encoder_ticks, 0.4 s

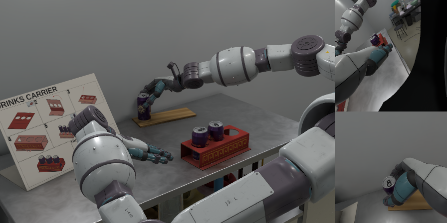R joints 132 3 -117 52 71 -21 112, 1071 211 901, 23 73 -64, 95 -31 -1, 78, tips 22 9 153, 30 107 155, 6 107 155. L joints 50 68 1 99 111 -95 -65, 590 488 852, -1 -8 -100, -12 99 -8, 35, tips 73 -128 92, 37 -177 120, 6 -190 126. Torso joints 291. Base. Camera -443 970 1530, 80 -46 -37, -51 -86 -2
3553,2080,719,2636,2852,1805,3320,78,22,9,153,30,107,155,6,107,155,2622,2818,2056,3178,3307,966,1304,35,73,-128,92,37,-177,120,6,-190,126,291,0,0,2048

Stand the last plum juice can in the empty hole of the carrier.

3553,2080,719,2637,2849,1805,3322,61,22,19,153,30,98,155,6,97,155,2622,2818,2057,3178,3307,966,1304,35,73,-128,92,38,-177,119,6,-189,126,291,0,0,2048
